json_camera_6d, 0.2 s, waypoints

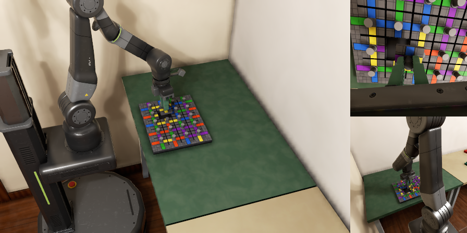R -43 -45 1495, 7 76 65, 45 55 -70, 14. Base. Camera 1079, 0 -73 -69
{"arm": {"position": [-0.043, -0.045, 1.495], "rotation": [0.888, -0.345, 0.303, 0.453, 0.554, -0.698], "gripper": 0.014}, "base": [0.000, 0.000, 0.000]}

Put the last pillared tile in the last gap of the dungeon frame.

{"arm": {"position": [-0.048, -0.044, 1.525], "rotation": [0.882, -0.357, 0.307, 0.464, 0.551, -0.693], "gripper": 0.009}, "base": [0.000, 0.000, 0.000]}
